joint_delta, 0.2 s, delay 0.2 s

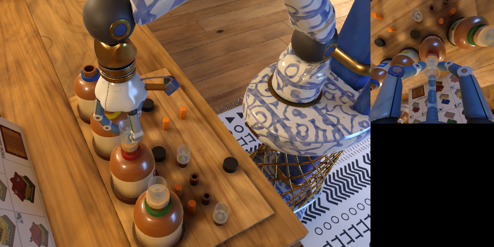R joints -5 31 -1 72 0 77 -29, 604 39 235, -1 -1 -100, 83 55 -1, 28, tips 0 -23 146, 18 11 146, -19 11 146. Torso joints 524. Base. Camera 718 446 744, -34 -55 -76, -88 47 5

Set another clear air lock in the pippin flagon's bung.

R500505501519500475500485t500510496i486493493m514492493
